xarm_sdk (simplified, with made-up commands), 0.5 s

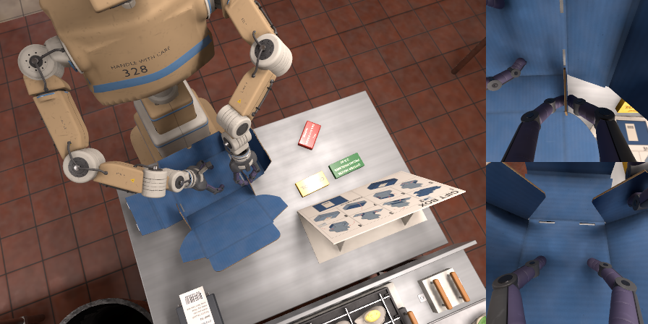R 423 20 838, 0 59 -81, 100 0 0, 65, tips 0 -41 146, 0 40 147. L 505 107 895, 35 0 -94, -1 100 0, 0, tips 0 6 145, 0 -7 146. Base. Camera 777 -81 2081, -27 16 -95, 48 88 1
right.set_servo_cartesian([422.6, 20.5, 838.1, 179.7, -36.1, 90.2])
right.set_gripper_position(440)
right.move_thumb(0.0, -41.5, 146.2)
right.move_index(0.0, 40.4, 146.6)
left.set_servo_cartesian([504.6, 107.3, 894.6, -180.0, 20.5, -179.6])
left.set_gripper_position(0)
left.move_thumb(0.0, 5.9, 145.5)
left.move_index(0.0, -7.2, 146.1)
base.move(0.0, 0.0, 0.0)

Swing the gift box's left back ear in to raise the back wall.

right.set_servo_cartesian([419.5, 18.0, 826.7, 180.0, -35.1, 90.0])
right.set_gripper_position(450)
right.move_thumb(0.0, -42.3, 146.3)
right.move_index(0.0, 41.8, 147.7)
left.set_servo_cartesian([449.4, 106.3, 873.4, -180.0, 19.7, -179.7])
left.move_thumb(0.0, -15.7, 132.9)
left.move_index(0.0, 24.2, 125.7)
base.move(-0.1, -0.1, 0.0)
